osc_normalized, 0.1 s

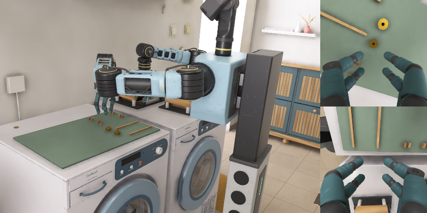R 464 -94 996, -1 0 -100, 99 -12 -1, 37, tips 18 -27 131, 19 26 131, -19 26 131, -19 -26 131. L 542 100 957, 0 0 -100, -27 96 0, 37, tips 18 27 131, 19 -26 131, -19 -27 131, -19 26 131. Base. Camera -345 1144 1420, 47 -83 -30, -86 -51 6

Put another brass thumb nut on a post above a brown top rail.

[0.000, 0.000, 0.000, 0.000, 0.000, 0.000, 0.35, 0.000, 0.000, 0.000, 0.000, 0.000, 0.000, 0.000, 0.000, 0.000, 0.000, 0.000, 0.000, 0.002, -0.001, -0.026, 0.000, 0.000, 0.000, 0.35, 0.000, 0.000, 0.000, 0.000, 0.000, 0.000, 0.000, 0.000, 0.000, 0.000, 0.000, 0.000, 0.000, 0.000, 0.000]
